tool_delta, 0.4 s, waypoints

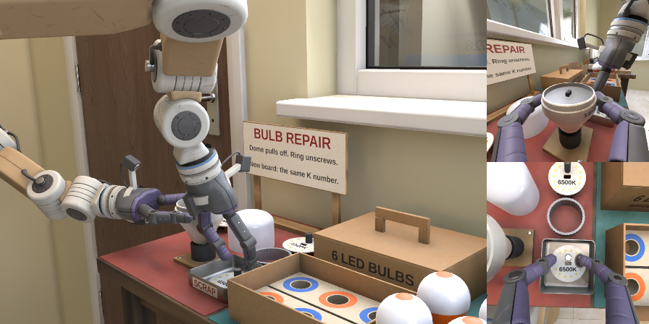R -27 318 802, 26 94 22, 65 0 -76, 35, tips 0 -26 146, 0 26 146. L -87 268 898, 92 0 -39, -39 0 -92, 76, tips 0 48 146, 0 -44 146. Base. Camera 361, -1 21 98, 100 4 0

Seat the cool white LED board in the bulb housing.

R554505480500500500501t500498499i500500501 L500500500500500500486t500448482i500569462 B500500500
